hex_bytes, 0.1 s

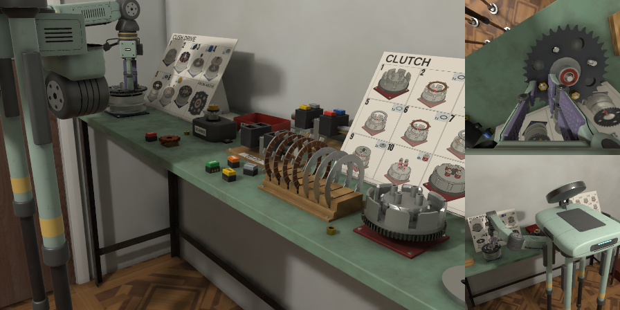R -347 248 1520, -1 100 0, -16 0 99, 20. Base. Camera 356, 0 31 95, 100 -1 0

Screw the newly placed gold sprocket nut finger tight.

8007FB8027F880B722D55800800800
